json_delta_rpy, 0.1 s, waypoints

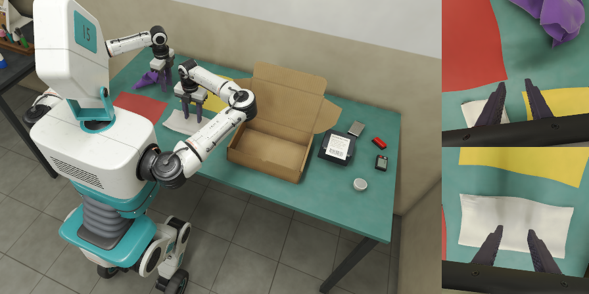R 465 -86 52, 0 0 -100, 1 -100 0, 50. L 569 101 87, 0 0 -100, 100 1 0, 39. Base. Camera -360 -579 1018, 58 25 -77, 40 -91 1

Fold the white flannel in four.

{"right": {"position": {"x": 0.8, "y": -1.6, "z": -21.5}, "rotation": {"roll": 0.1, "pitch": -0.1, "yaw": -0.3}}, "left": {"position": {"x": -0.5, "y": -0.1, "z": -0.9}, "rotation": {"roll": -0.1, "pitch": 0.3, "yaw": 0.2}}, "base": {"forward": 0.3, "left": 0.0, "turn_left": 0.0}}
